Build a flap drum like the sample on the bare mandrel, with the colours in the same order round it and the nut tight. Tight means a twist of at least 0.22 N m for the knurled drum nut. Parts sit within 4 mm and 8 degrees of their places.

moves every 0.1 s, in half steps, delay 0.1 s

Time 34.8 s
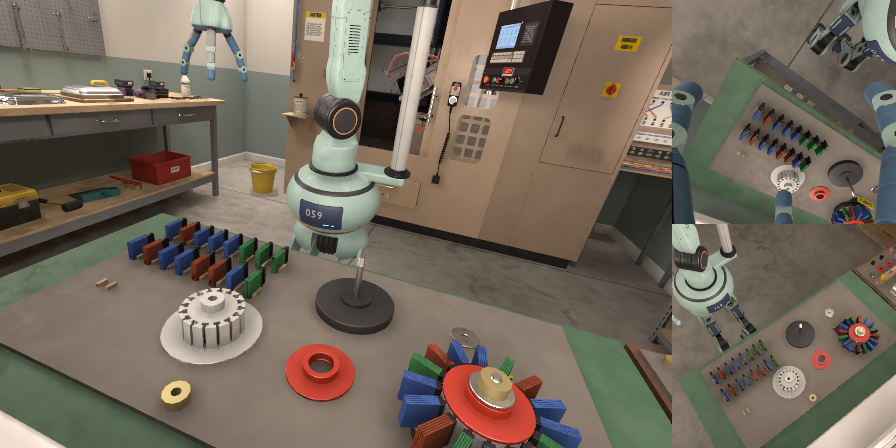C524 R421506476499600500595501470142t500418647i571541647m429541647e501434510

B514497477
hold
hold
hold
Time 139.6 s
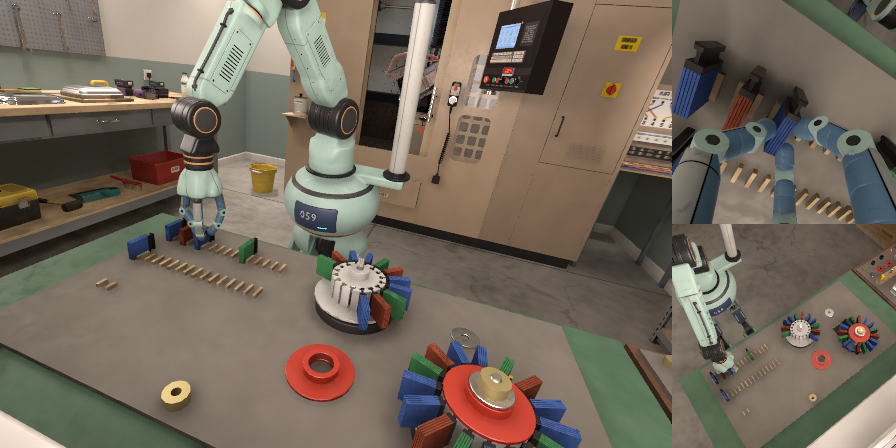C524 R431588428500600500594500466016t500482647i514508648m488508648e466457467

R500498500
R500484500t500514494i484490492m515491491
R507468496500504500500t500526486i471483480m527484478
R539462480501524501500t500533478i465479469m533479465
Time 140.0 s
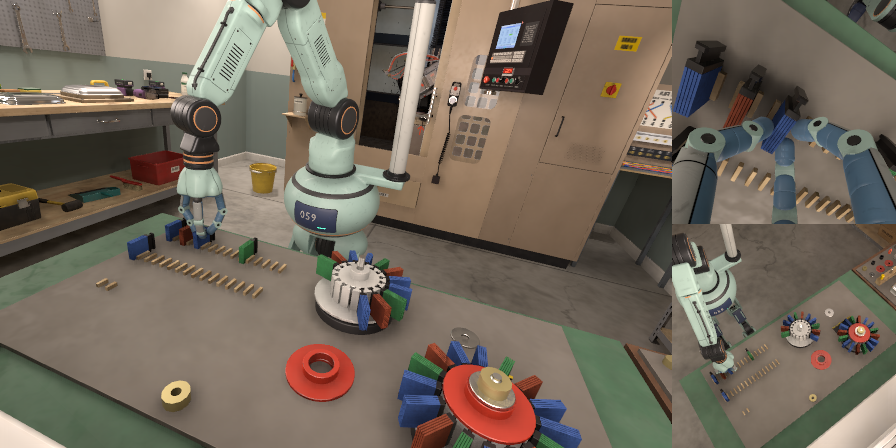C524 R431586427500600500594500465008t500483647i508506645m495506647e467455469

R572462460501546501500i472481474m529478469
R594464445503560500500t500531480i470481472m531479467
R601466441503566500500t500530481
R601472441503566500500
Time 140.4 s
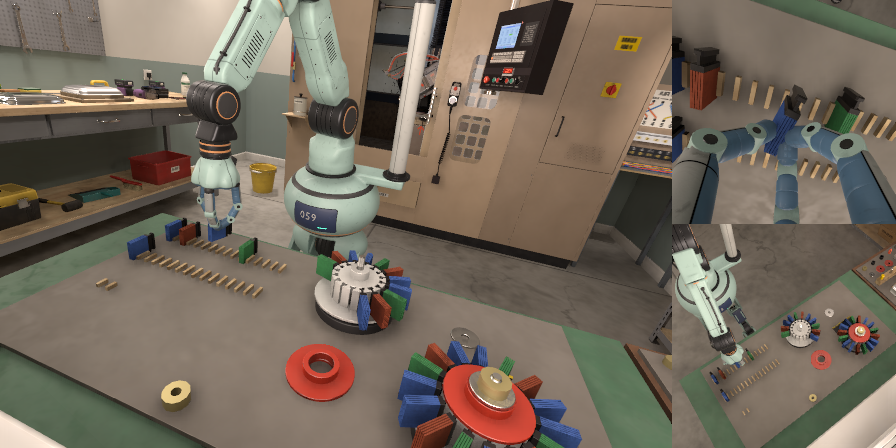C524 R447578418499600501576501435005t500485646i506506644m496506645e477451469

R604474441501566499500
R605478439501566499500
R607480438501568499500
R605482439501568499500
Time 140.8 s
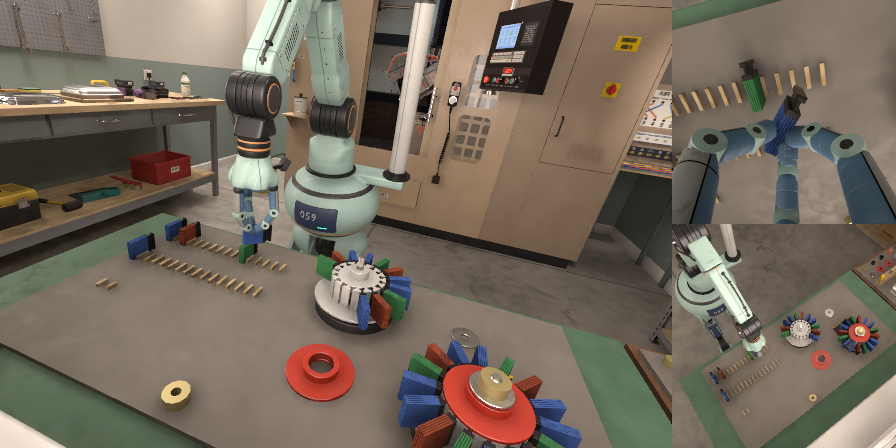C524 R470572405500600503536503407005t500485646i506506644m496506645e486451465

R607482438502568496500
R599488442502562496500
R592494446500558497500
R568498461500542497500
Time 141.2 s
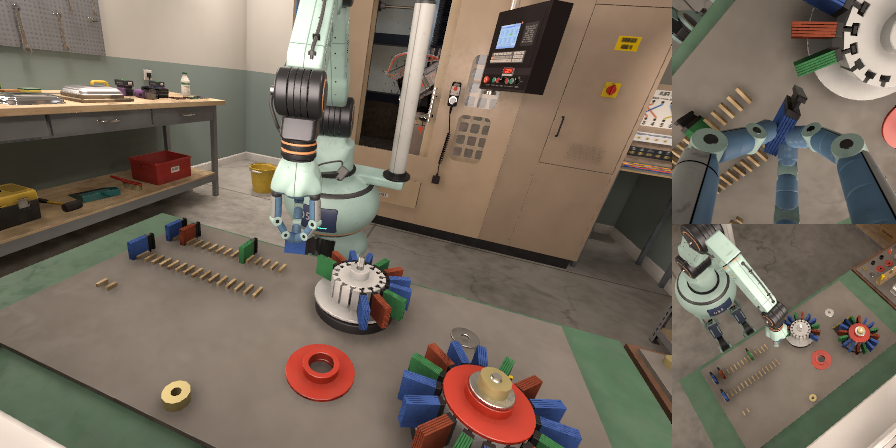C524 R489569394502600503494504400005t500485646i506506644m496506645e492454461

R537500478500524497500
R514500492499510499500
hold
hold
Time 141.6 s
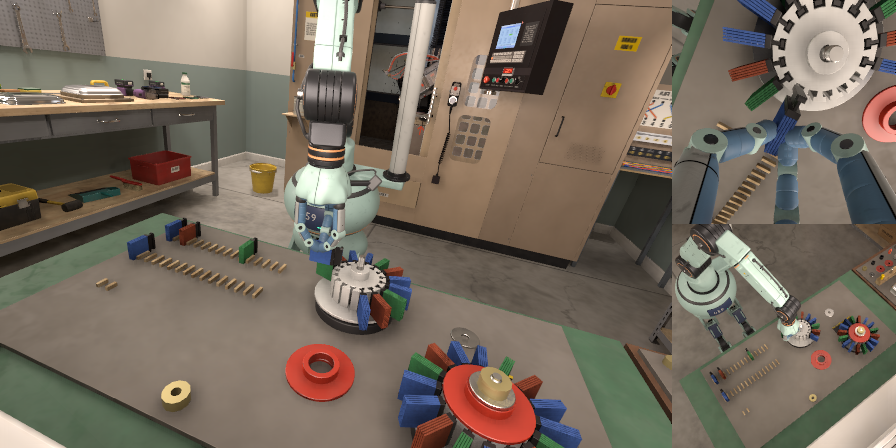C524 R499569388504600503472503404005t500485646i506506644m496506645e496456458

hold
R497504500500504500500
R496508501500508500500
R496508501
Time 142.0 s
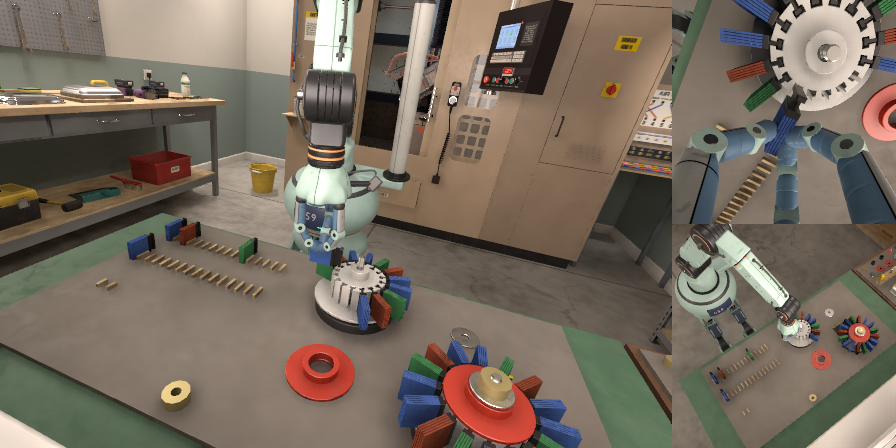C524 R499569388504600502471503405005t500485646i506506644m496506645e496456458

R499508501
R500512500
R500514500
R500510500
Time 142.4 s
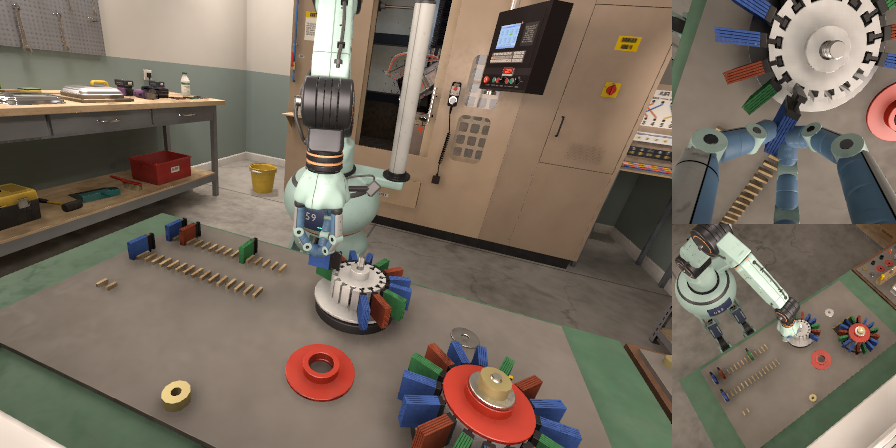C524 R499572389504600502469503405005t500485646i506506644m496506645e495457457

hold
hold
hold
R500514500499502499500
R500528500499504499500
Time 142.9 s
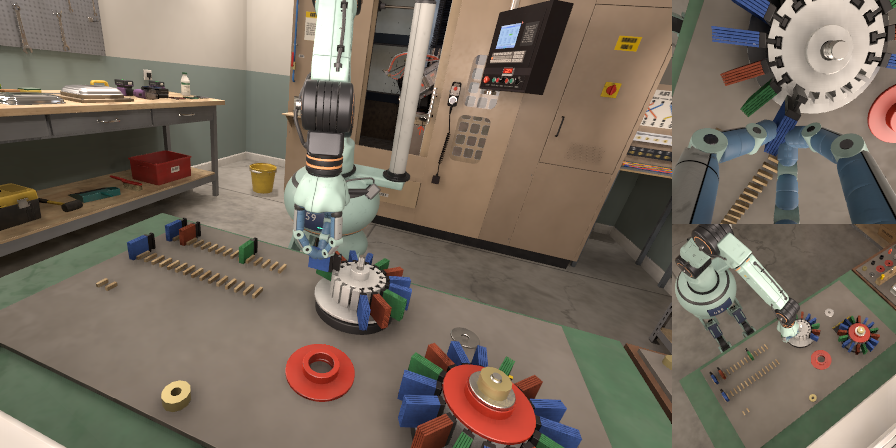C524 R499573389504600502469503405005t500485646i506506644m496506645e495457456

R500532500
R500530500500502500500t500523486i477484480m525482477
R500522500t500508497i491494495m509493494
R500516500t500499500i501500500m499500500
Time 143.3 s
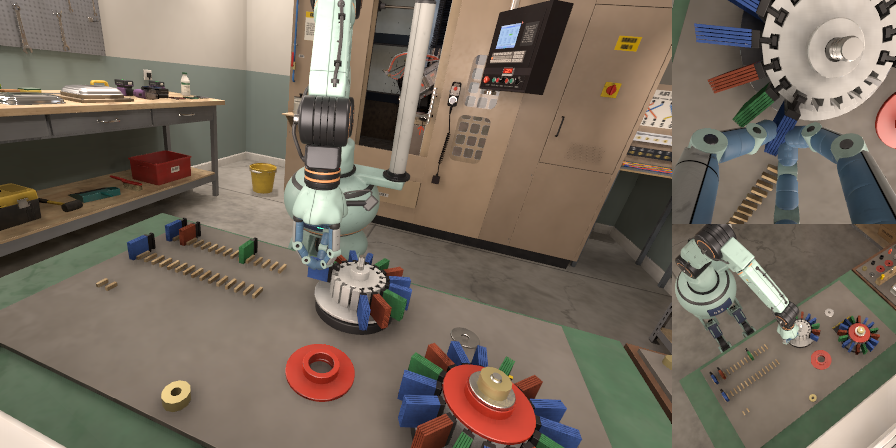C524 R499579389505600502467503406005t500485646i506506644m496506645e495460454

Rt500497500i503502500m498501500
R499502499t500496499i504503499m496502499
Rt500495499i507503501m490504500
Rt500494500i507502502m489503500
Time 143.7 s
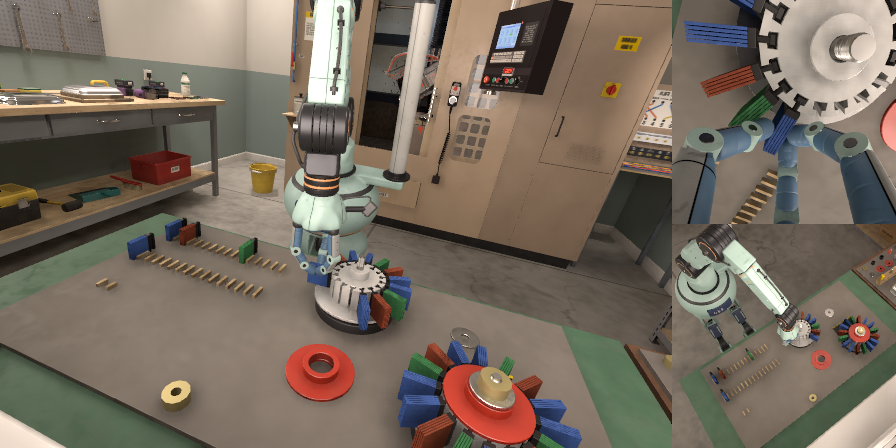C524 R499581388505600502467503406011t500481646i509508644m493508646e495461453

Rt500498501i507501503m491502501
Rt500501501
Ri503501501
R500488500t500503500
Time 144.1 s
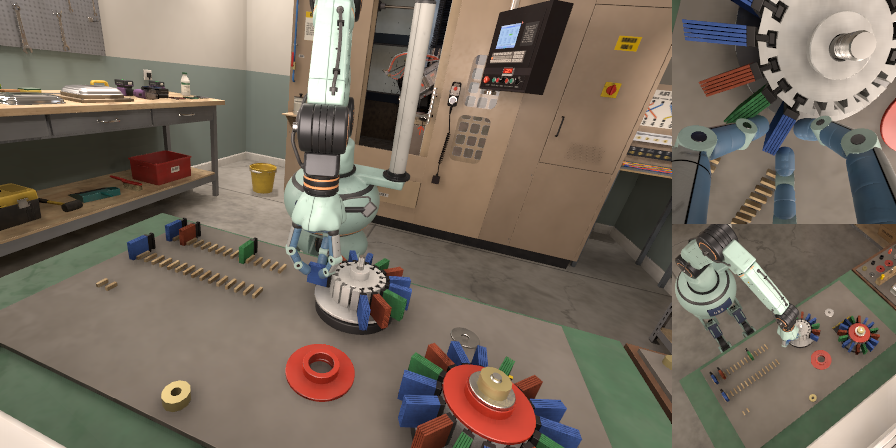C524 R499581388505600502467503406025t500477647i516510646m483511646e495461452

R497464500
R477448505500490500500t500497500i504502500m496502500
R443452515500472500500
R412470520500458500500m497501500
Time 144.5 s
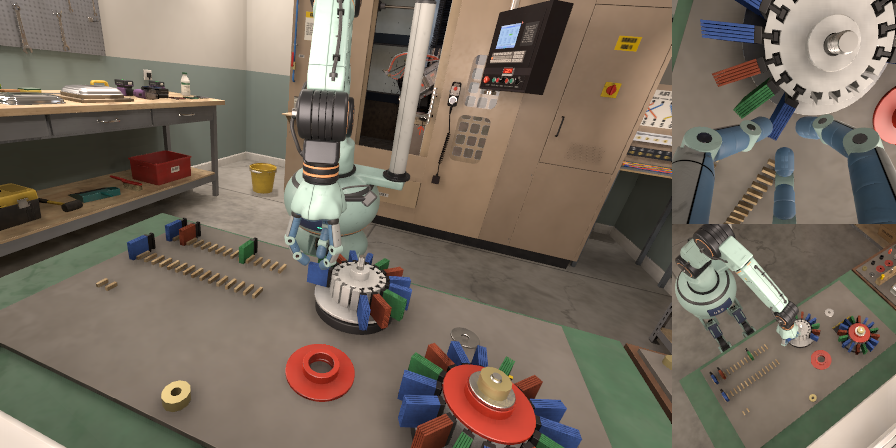C524 R495573389504600502472503404028t500478647i519511647m481511646e493457457

R392490525500448500500
R386506528499444501500
R386510528500444503500
R383510528500444503500
